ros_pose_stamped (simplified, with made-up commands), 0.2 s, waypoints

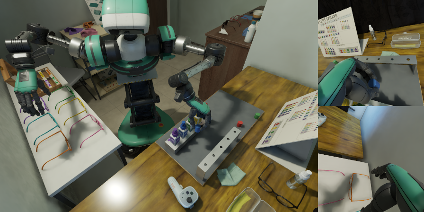R 444 -398 277, 0 0 -100, 100 0 0, 96, tips 15 -12 123, 21 106 124, 4 106 125, -13 107 122, -28 104 102. L 624 211 146, 24 -12 -96, -43 -90 0, 15, tips 16 -30 124, 24 -61 125, 6 -60 125, -10 -40 61, -21 -40 55. Base. Camera 1017 -14 706, -70 11 -70, 21 98 -5
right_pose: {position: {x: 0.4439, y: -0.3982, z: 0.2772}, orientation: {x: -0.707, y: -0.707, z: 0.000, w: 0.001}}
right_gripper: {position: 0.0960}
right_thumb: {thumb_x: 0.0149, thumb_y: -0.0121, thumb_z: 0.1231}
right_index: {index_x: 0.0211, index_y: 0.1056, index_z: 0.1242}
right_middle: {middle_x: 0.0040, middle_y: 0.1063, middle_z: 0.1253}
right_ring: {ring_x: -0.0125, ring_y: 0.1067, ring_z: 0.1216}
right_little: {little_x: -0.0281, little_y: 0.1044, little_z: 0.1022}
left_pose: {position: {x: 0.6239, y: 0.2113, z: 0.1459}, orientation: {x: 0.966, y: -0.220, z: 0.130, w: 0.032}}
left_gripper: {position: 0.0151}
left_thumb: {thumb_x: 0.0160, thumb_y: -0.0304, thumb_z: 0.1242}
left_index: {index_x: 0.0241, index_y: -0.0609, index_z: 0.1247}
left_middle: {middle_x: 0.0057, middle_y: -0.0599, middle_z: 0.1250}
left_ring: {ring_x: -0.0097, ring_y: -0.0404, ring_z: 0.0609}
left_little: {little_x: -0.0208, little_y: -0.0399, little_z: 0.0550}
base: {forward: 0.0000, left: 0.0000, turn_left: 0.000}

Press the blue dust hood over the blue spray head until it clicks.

right_pose: {position: {x: 0.4434, y: -0.3981, z: 0.2770}, orientation: {x: -0.707, y: -0.707, z: 0.000, w: 0.000}}
right_thumb: {thumb_x: 0.0149, thumb_y: -0.0120, thumb_z: 0.1231}
left_pose: {position: {x: 0.6044, y: 0.1881, z: 0.1748}, orientation: {x: 0.905, y: -0.405, z: 0.121, w: 0.057}}
left_gripper: {position: 0.0006}
left_thumb: {thumb_x: 0.0168, thumb_y: -0.0439, thumb_z: 0.1205}
left_index: {index_x: 0.0229, index_y: -0.0549, index_z: 0.1226}
left_middle: {middle_x: 0.0055, middle_y: -0.0528, middle_z: 0.1221}
left_ring: {ring_x: -0.0097, ring_y: -0.0404, ring_z: 0.0589}
left_little: {little_x: -0.0208, little_y: -0.0398, little_z: 0.0533}
base: {forward: 0.0001, left: -0.0001, turn_left: 0.000}
